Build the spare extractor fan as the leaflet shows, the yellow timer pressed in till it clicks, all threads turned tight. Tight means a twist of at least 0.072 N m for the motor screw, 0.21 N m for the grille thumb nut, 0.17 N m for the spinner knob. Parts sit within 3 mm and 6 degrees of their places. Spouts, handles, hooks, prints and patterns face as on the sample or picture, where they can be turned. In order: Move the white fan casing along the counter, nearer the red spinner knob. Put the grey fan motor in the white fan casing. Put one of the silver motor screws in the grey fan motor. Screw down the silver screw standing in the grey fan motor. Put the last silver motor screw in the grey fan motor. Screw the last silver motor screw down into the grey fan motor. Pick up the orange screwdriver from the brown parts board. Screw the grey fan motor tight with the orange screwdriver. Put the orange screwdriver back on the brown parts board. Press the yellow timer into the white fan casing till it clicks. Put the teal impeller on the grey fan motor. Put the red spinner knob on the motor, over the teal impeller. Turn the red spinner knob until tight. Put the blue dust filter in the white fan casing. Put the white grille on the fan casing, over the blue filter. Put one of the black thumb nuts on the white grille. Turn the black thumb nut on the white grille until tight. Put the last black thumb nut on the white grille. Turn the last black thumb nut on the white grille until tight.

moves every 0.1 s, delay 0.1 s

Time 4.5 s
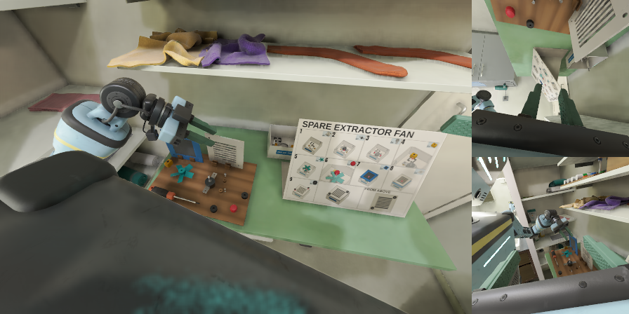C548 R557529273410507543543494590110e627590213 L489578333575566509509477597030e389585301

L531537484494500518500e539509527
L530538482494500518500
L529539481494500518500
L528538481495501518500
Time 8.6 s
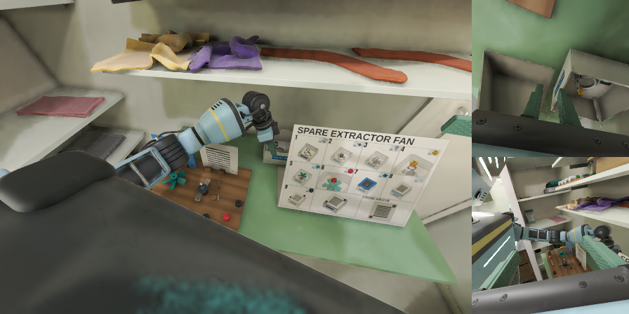C548 R557529273410507543543494590110e627590213 L541614363538592493512502599026e460579324

L519502507504500507500
L512501505503500504500
L505501503501500502500
hold
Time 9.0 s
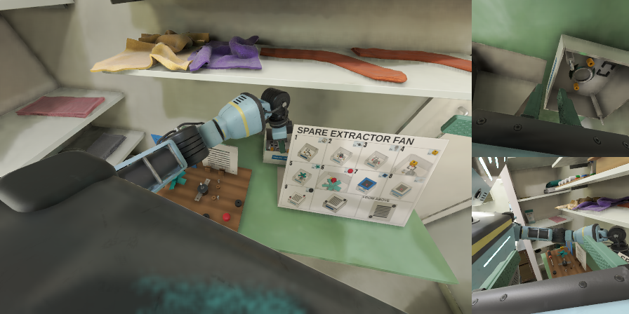C548 R557529273410507543542494590110e627590213 L549615366530595497513499599026e470574324

hold
hold
L501505500
L502510500
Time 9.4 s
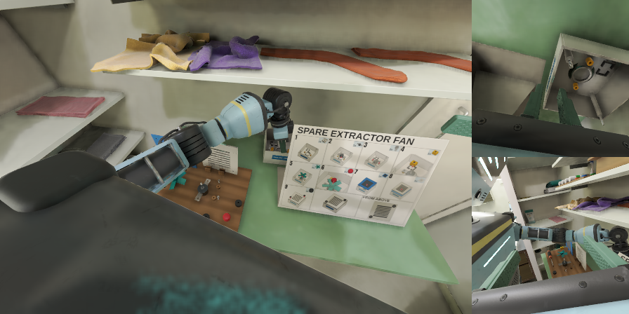C548 R557529273410507543542494590110e627590213 L549615366530595497513499599026e470574324

L503516499
L503519499501500499490
L504519499
L505517500500500500500
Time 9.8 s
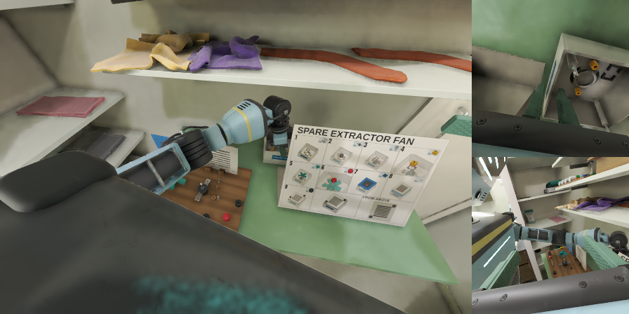C548 R557529273410507543542494590110e627590213 L550623366531595498513498599016e471577322

L504513500
L503509499
L501504500
hold
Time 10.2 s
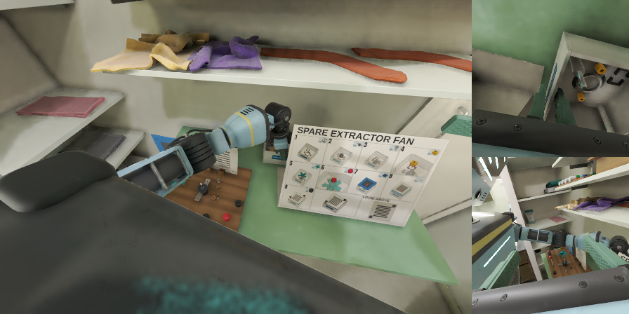C548 R557529273410507543542494590110e627590213 L552627366530595498513498599016e474578321

hold
L500500500500500500484
hold
L500500500
hold
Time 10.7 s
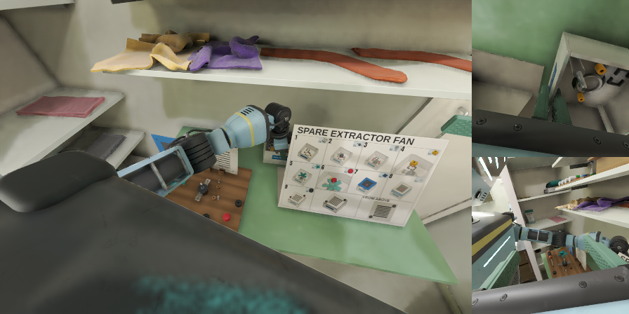C548 R557529273410507543542494590110e627590213 L552627366530595498513498599004e474577321

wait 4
L500497500
L499494500
L497489501
L494486501e492501503
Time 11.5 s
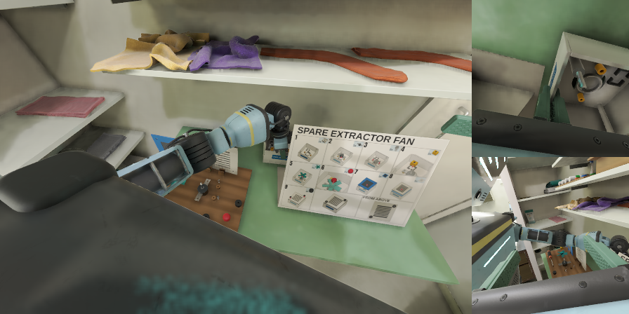C548 R557529273410507543542494590110e627590213 L551625366530595497513499599004e473577321

L487486500e485505504
L480489500
L475491499
L474494497
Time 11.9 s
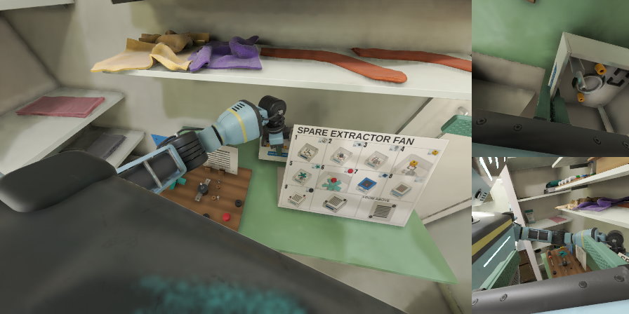C548 R557529273410507543543494590110e627590213 L543621365530595497513499599004e464580323

L474495494501501500500
L475496491
L476497488
L479499487
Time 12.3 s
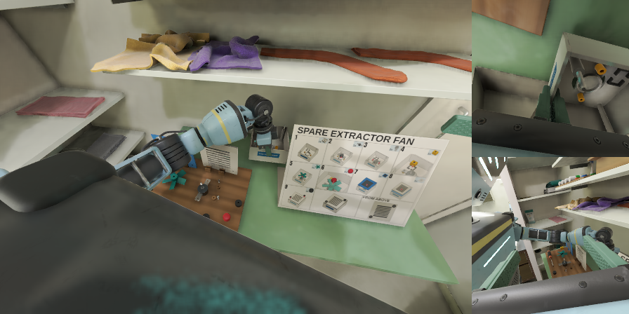C548 R557529273410507543542494590110e627590213 L532619361530595497513498599004e451584324

L485500490
L491499494
hold
L499499500501501499500
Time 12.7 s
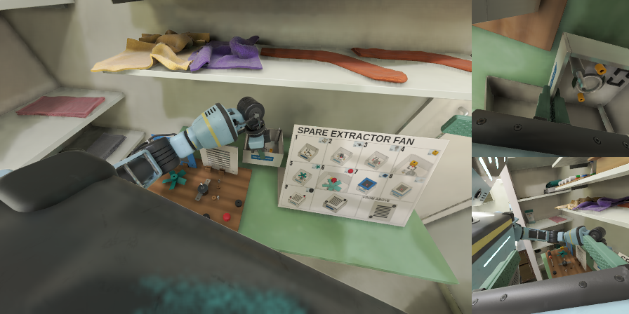C548 R557529273410507543542494590110e627590213 L528619358530595497514499599004e446585324

hold
hold
L500499497
L499499493501501500500
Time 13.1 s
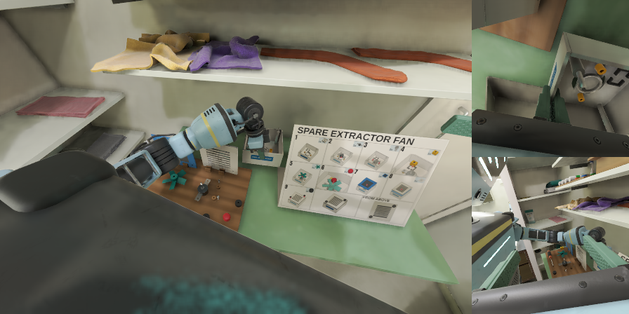C548 R557529273410507543542494590110e627590213 L527619358530595497515499599004e445586324

L497499486501502500500
L496499481501502500500
L496499478501503500500
L495499478501504500500
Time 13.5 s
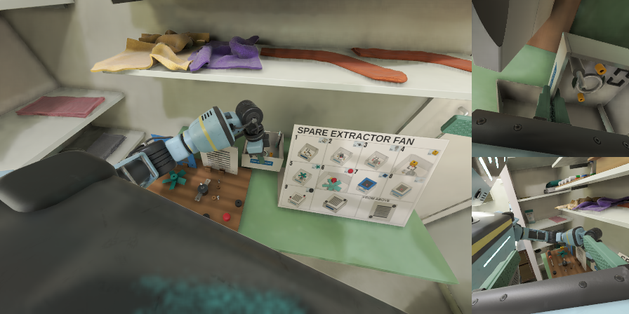C548 R557529273410507543542494590110e627590213 L526619349530595496519498598004e441588322

L495499478501505500500
L494499479500506500500
L493499482500507500500
L493499484501508499500
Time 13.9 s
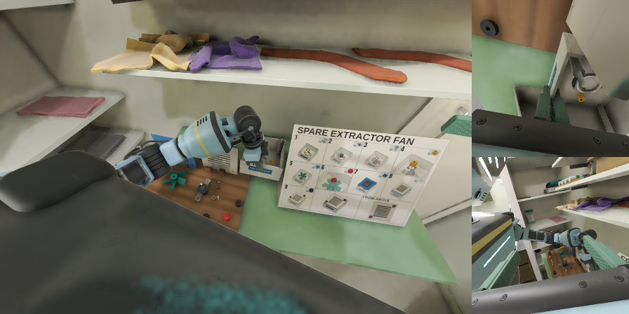C548 R557529273410507543542494590110e627590213 L524620341529595493527499596004e437589321

L492499484501509499500e492505496
L491499483501509500500
L491498482501507500500
L491499481501505500500
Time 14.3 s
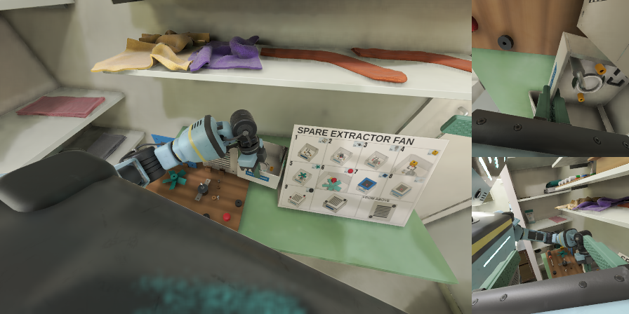C548 R558529273410507543542494590110e627590213 L520620333528595490539498592004e434591320

L491499481
L491498480
L490498479
L489498479
